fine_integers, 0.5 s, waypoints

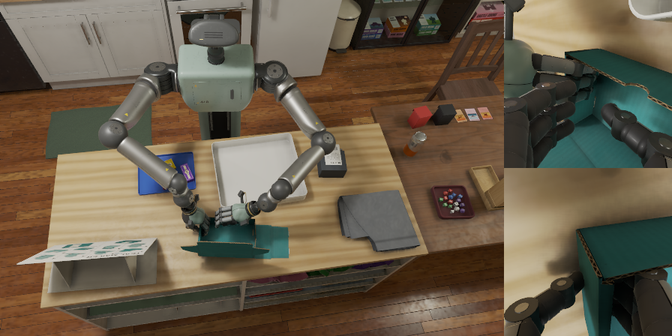R 606 -86 33, 20 22 -95, 5 97 23, 4, tips 0 -11 144, 23 10 147, 0 10 147, -23 11 147. L 603 5 103, 6 -76 -65, 3 65 -76, 25, tips 0 23 145, 23 -21 146, 0 -20 146, -23 -21 146. Base. Camera 1189 32 1584, -49 7 -87, 6 100 4
60564,-8578,3331,1057,29228,3363,371,0,-1121,14392,2303,1004,14697,0,1020,14720,-2303,1051,14695,60343,512,10272,68,27908,-12898,2541,0,2263,14486,2303,-2061,14627,0,-2048,14634,-2303,-2055,14628,0,0,0

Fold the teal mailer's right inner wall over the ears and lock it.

60406,-10484,3373,-83,29227,4215,0,0,374,13697,2303,64,14318,0,-24,14316,-2303,-5,14252,60232,443,10295,69,27902,-12929,2493,0,2272,14476,2303,-2039,14620,0,-2061,14645,-2303,-2067,14622,1,13,5
